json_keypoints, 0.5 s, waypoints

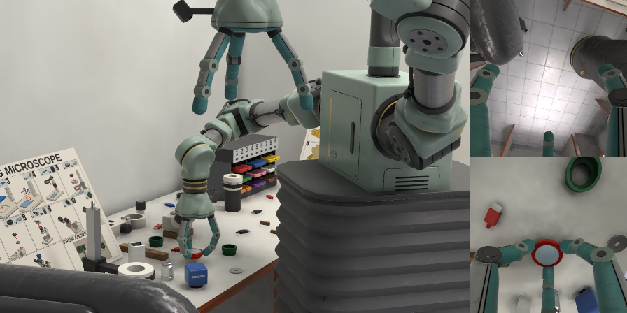R 342 -324 32, 0 0 -100, -26 97 0, 40, tips 0 -30 146, 23 13 146, -24 14 145. L 426 419 506, -1 0 -100, 0 -100 0, 142, tips 0 82 147, 71 -41 147, -71 -41 147. Base. Camera 692 1380 638, -25 -95 -21, -97 25 2
{"right": {"points": [342.6, -324.3, 152.1, 350.1, -353.0, 32.1, 334.6, -295.0, 32.2], "thumb": [0.0, -30.1, 146.0], "index": [22.9, 13.0, 145.6], "middle": [-24.1, 13.6, 145.5]}, "left": {"points": [427.3, 419.1, 625.8, 426.1, 338.4, 505.6, 426.1, 500.5, 506.1], "thumb": [0.0, 82.0, 146.6], "index": [71.1, -41.1, 146.5], "middle": [-71.1, -41.0, 146.5]}, "base": [0.0, 0.0, 0.000]}

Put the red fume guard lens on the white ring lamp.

{"right": {"points": [413.8, -217.5, 234.6, 428.3, -234.1, 114.5, 416.0, -190.5, 115.6], "thumb": [0.0, -19.3, 142.4], "index": [9.2, 5.2, 139.4], "middle": [-10.4, 6.0, 139.7]}, "left": {"points": [427.7, 419.6, 625.6, 426.5, 338.8, 505.4, 426.5, 500.9, 505.8]}, "base": [0.0, 0.1, 0.000]}
